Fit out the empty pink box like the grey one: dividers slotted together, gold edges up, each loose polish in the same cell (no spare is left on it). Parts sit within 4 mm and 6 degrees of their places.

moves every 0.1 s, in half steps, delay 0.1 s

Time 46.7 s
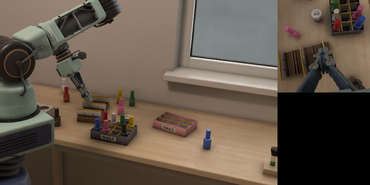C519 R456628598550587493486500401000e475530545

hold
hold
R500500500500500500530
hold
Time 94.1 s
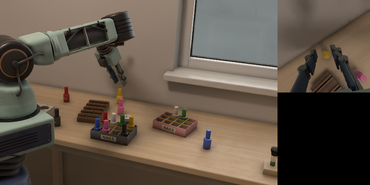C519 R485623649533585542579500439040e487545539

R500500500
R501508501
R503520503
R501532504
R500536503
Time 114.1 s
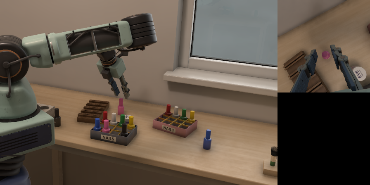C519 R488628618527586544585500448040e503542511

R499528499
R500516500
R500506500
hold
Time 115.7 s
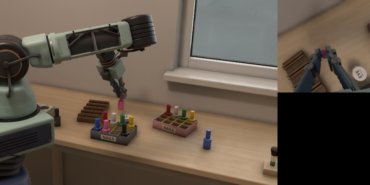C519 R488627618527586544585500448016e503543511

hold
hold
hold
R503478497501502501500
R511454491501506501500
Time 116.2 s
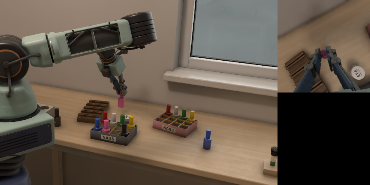C519 R488625618527586544585500448016e503541511

R534438477500510500500e502466469
R553440463499512501500e508470452
R570456451499512501500e512478439
R580472444500512500500e511482435
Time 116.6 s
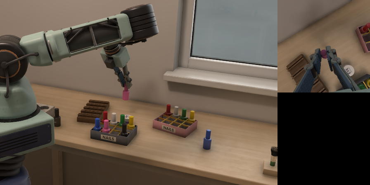C519 R495613613529586542582500442016e504534504

R586486441500514500500e510488432
R588494438500514500500e509494433
R588500438500514500500e506498439
R584502440499514499500e505502443
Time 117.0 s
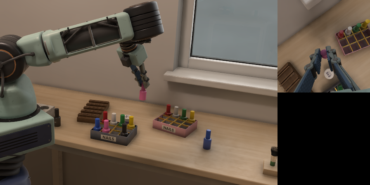C519 R513609600533586539576501435016e506532489

R584500440499514499500e502502446
R577500444500514500500e501502453
R562506457501510499500e501504465
R538512473500508497500e501506479
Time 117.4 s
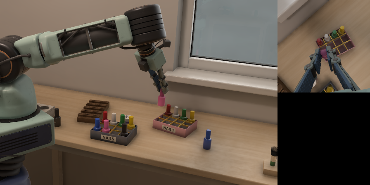C519 R531610587537586535569500427016e507532477

R518510487499504499500e501506493
R507502496e500500497
hold
hold
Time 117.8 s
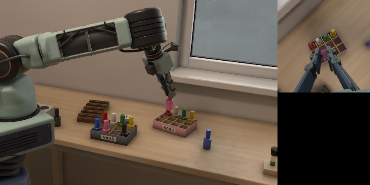C519 R536611583538586534566500425016e507533474

R499520501
R499542501499500499500
R499550501e507528510
R499548499
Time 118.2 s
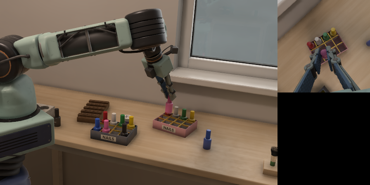C519 R536616583539586534566499425016e507535475

R499544499
R500540500
R500536500e504522504
R500534500e504522501
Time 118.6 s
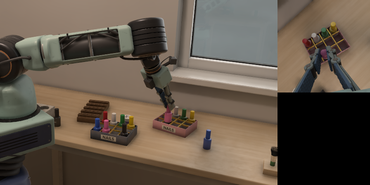C519 R536625583539586534566499425016e509540477

R499532499e504524504
R499528499
R500516500
hold
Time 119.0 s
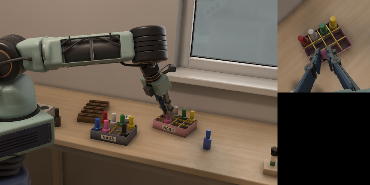C519 R536632583539586534566499425016e510545477

hold
R500502500500500500510
R500502500500500500506
hold
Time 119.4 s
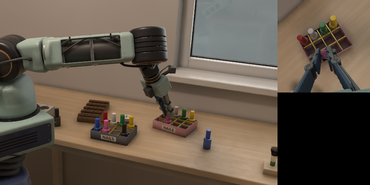C519 R536633584539586534566499425016e510545478

R500500500
R500494500
R500476500
R506458494500502500518
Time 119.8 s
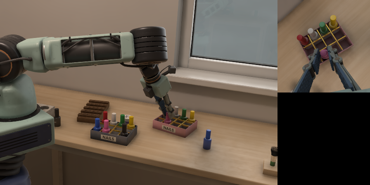C519 R536633584539586534566499425022e510545478

R527454473500504500500e494474472
R553464448500508500500e494484452
R568482433501510501500e494494441
R575492426501510501500e492496442
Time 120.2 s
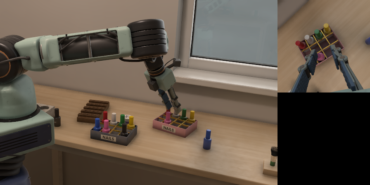C519 R542624578540586532564499423040e508540472

R575500423500510500500e491498444
R575500426500510500500e491502452
R573500428500510500500e492506459
R570500431500510500500e491504461
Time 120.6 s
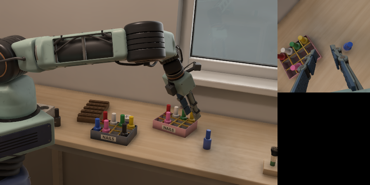C519 R558623562542586530558500419040e507539460

R553500446500508500500e493502470
R536500463e496504482
R520498483
R506500494
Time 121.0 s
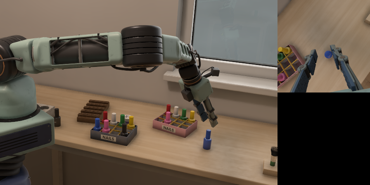C519 R570623549543586528554500416040e505540453

hold
hold
R497514500
R496528499
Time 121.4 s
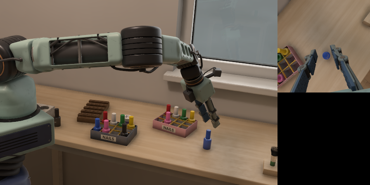C519 R570623549543586528554500416040e505541453

R497534500
R499536499e504522501
R499534499e504524501
R499526499e503518500
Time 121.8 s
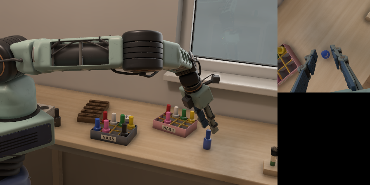C519 R570630548543586527554500416040e506544453

R499514501
R500504500
hold
R500500500500502500460
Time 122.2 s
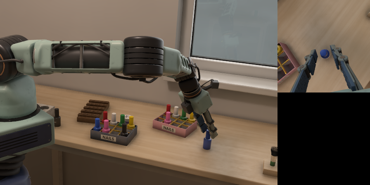C519 R570634548543586528554500416040e506546453

hold
hold
hold
hold
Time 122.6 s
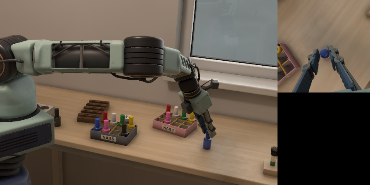C519 R570634548543586527553500415020e506546454

hold
R500496500
R500484500
R500468500
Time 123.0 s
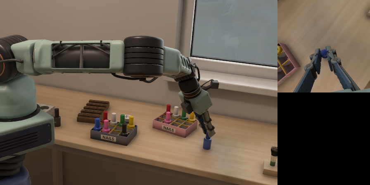C519 R570633548543586527553500415016e506546454

R500458500
R500462500e496484496
R500476500e496492493
hold
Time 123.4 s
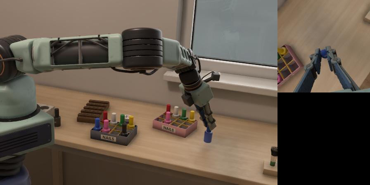C519 R570626548544586527553500415016e505542453

R500498500
hold
R500496500500498500500
R497478503500494500500
R492458509501492499500
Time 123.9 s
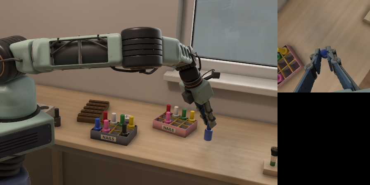C519 R570625548543586527553500415016e505541453

R473444527500488500500
R454442544500482500500e496474507
R440454559500480500500e500480517
R430472566500480500500e503486525
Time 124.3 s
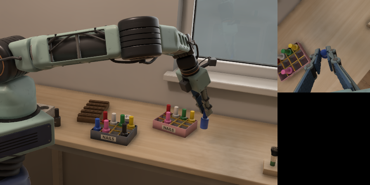C519 R564614554541586531561500421016e504535453

R427486572500480500500e506492531
R426496573501480501500e509498537
R426498570501480501500e509498539
R427500569500480500500e508498544
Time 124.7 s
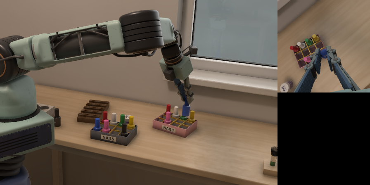C519 R548610569536586537572500431016e505533460

R427500569500480500500e508502547
R433500563500482500500e506502542
R448506547501486501500e506508534
R466510532501490501500
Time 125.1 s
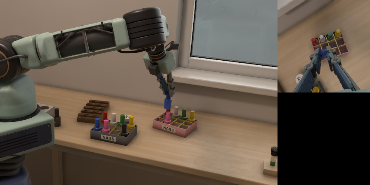C519 R533610584530586542581500442016e506533470

R485508516
hold
hold
hold
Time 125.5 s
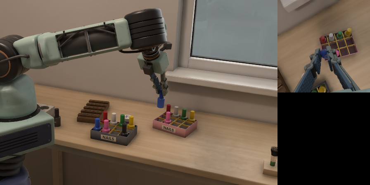C519 R528612588528586543584500446016e507534473

hold
R501520499
R500540497
R500548500e507528504
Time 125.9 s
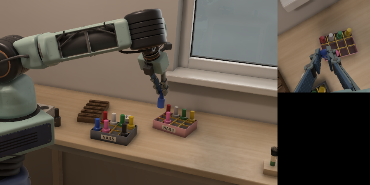C519 R529613588528586543584500445016e507534473

R499548499e507530504
R500544500e506526506
R500540500e504522504
R500534500e503518506
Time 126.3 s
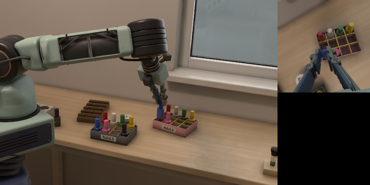C519 R529624588528586543584501445016e509540474

R499534499e503518506
R500530500e503518506
R500526500e503518503
R499516499
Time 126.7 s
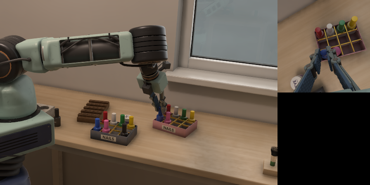C519 R529631588528586543584501446016e509544475

R499506499
hold
R500500500499500501500
hold
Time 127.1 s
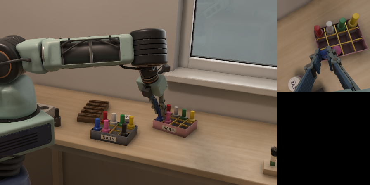C519 R529633588528586544584501446016e510546475

hold
R500500500500500500510
R500500500500500500506
hold
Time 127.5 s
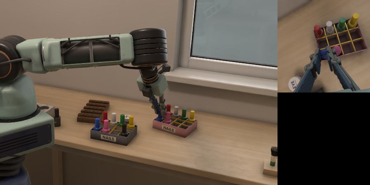C519 R529633588527586543584501446017e510545475

hold
R500496500
R501478501
R496458499500500500518
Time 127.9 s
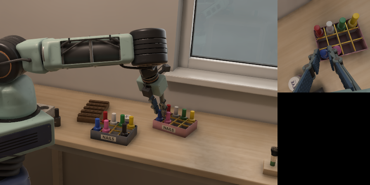C519 R529633588527586543584501446022e509545475

R466456498e496472493
R433466497e496476496
R411480497e496480507
R401492496499498501500e496484516
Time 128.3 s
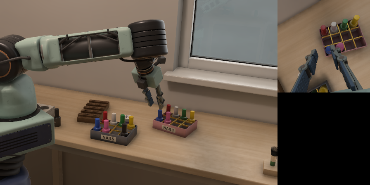C519 R521624587527586543584501446040e509539474

R398498496e497490523
R398500496497498500500e499492530
R395500496e500496534
R395500496e499498541
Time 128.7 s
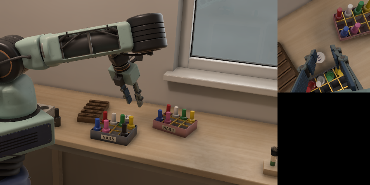C519 R499623587527586543584500446040e508537478

R398500496497500503500e498498548
R401500496e494498558
R397500494497498503500e492498562
R398500496e488500569
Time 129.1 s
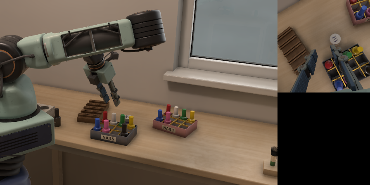C519 R477623586526587542584500446040e507536489

R398500496e484502577
R395500496497498500500e478506588
R397500494e471506592
R400500494e467504591
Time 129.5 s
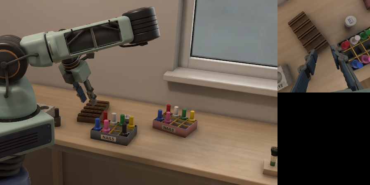C519 R454623584525587541585500447040e504537506

R402500494499498501500e459506588
R409500495e454506584
R428500497499500501500e460506567
R449500498e471508547
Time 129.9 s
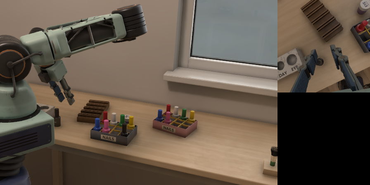C519 R433623583525588541585500448040e495538526

R476500499499500501500e485504521
R493500499
hold
hold
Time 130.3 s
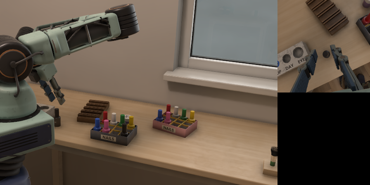C519 R426623583525588540585500448040e490539532

R500514500
R500530500
R500538500
R500538500e500526508
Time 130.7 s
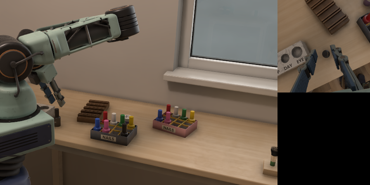C519 R426626583524588540585500448040e490540533

R499536499e500528508
R499528499e499520507
R499516499e500510503
R500506500
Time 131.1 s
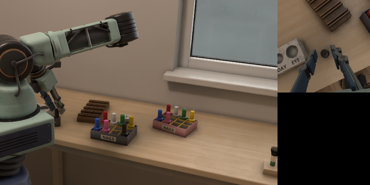C519 R426634583524588540585500448040e490545535

hold
R503500500500500500460
hold
R500500500
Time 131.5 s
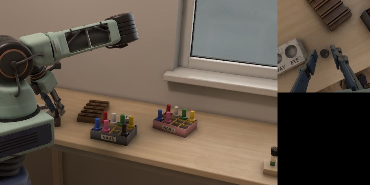C519 R427634583524588541585500448037e490545535

hold
hold
hold
R500496500
